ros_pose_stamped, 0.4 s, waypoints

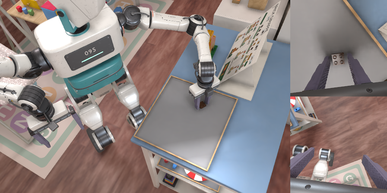R 369 -241 990, 0 0 -100, 0 -100 0, 128. L 452 361 781, 0 0 -100, 4 100 0, 46. Camera 932 -99 1829, -53 20 -82, 50 86 -11
right_pose: {position: {x: 0.3695, y: -0.2408, z: 0.9900}, orientation: {x: 1.000, y: 0.000, z: 0.000, w: 0.000}}
right_gripper: {position: 0.1280}
left_pose: {position: {x: 0.4518, y: 0.3608, z: 0.7811}, orientation: {x: 0.019, y: 1.000, z: 0.000, w: 0.001}}
left_gripper: {position: 0.0463}

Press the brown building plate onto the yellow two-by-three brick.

right_pose: {position: {x: 0.3694, y: -0.2409, z: 0.9900}, orientation: {x: 1.000, y: 0.000, z: 0.000, w: 0.000}}
left_pose: {position: {x: 0.4518, y: 0.3603, z: 0.7806}, orientation: {x: 0.019, y: 1.000, z: 0.000, w: 0.001}}
left_gripper: {position: 0.0063}
